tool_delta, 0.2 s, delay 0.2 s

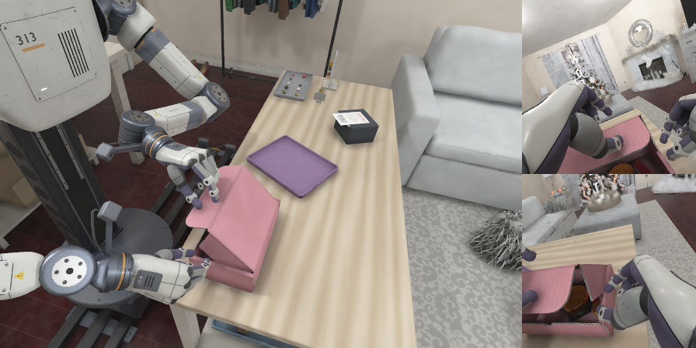R -96 534 323, 38 62 69, 87 0 -49, 12, tips 15 28 124, 15 66 125, 6 44 74, -10 40 66, -21 39 59. L -85 449 405, 50 70 -51, -71 67 22, 21, tips 15 -21 125, 15 -72 126, 6 -43 74, -10 -40 66, -22 -39 59. Base. Camera 638, 4 68 74, 100 -6 0

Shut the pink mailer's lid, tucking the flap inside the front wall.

R492498519501500499499t501500500m500500500r500500500l500500500 L500500501500500500501t500501499i500500500m500500500r500500499l500500500 B500500500
